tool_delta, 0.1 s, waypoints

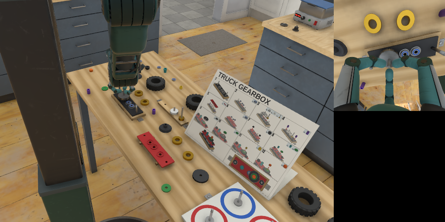R -160 780 1096, 0 100 0, -16 0 -99, 16, tips 0 -17 136, 14 8 136, -14 8 136. Base. Camera 836, 3 63 78, 100 -5 0

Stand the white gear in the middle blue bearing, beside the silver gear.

R501500481500500500501t500500500i500500500m500500500 B500500500
